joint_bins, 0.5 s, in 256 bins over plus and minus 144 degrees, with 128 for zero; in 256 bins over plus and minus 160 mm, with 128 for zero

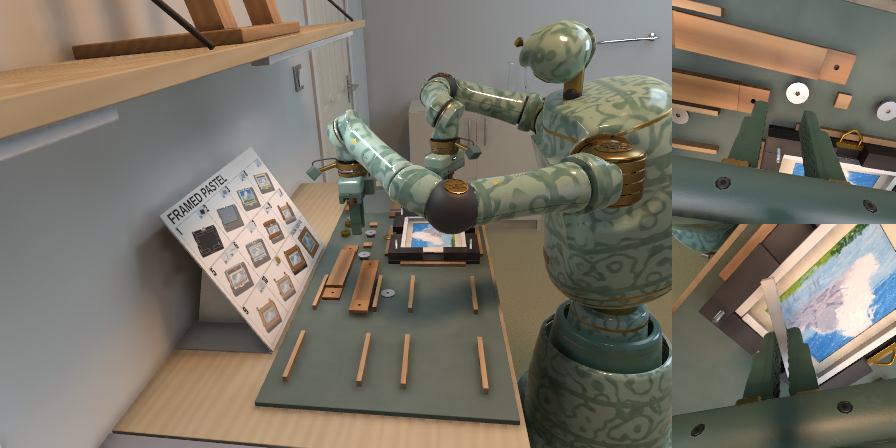R joints 123 10 -91 108 -106 104 -86, 407 25 93, 0 1 -100, 49 87 1, 9. L joints 103 31 -69 81 140 -141 -77, 596 192 101, -1 0 -100, -2 -100 0, 30. Torso joints 191. Base. Camera 414 1149 531, 22 -89 -40, -98 -19 -10

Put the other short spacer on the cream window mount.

129 111 125 107 131 126 100 13 128 128 128 128 128 128 128 69 128 128 128 128
